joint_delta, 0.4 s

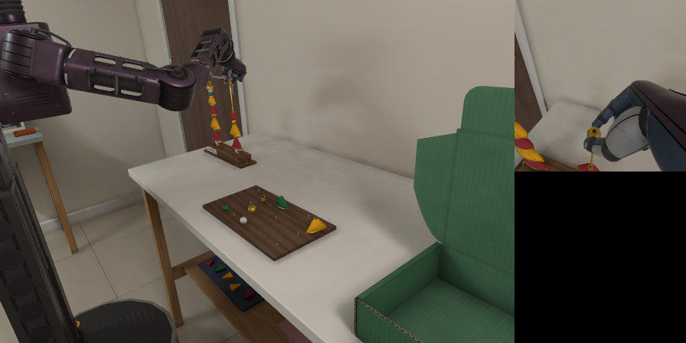R joints 67 23 -53 83 59 -64 54, 618 22 291, -6 57 -82, 100 10 0, 5, tips 13 26 105, 14 50 106, 5 38 55, -8 35 49, -18 35 44. Torso joints 712. Base. Camera 110 -1112 458, 42 83 -38, 87 -48 -9

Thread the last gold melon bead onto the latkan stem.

R465501494493483534488495t502507499i501493498m500500499r500500500l500500499 B500500500
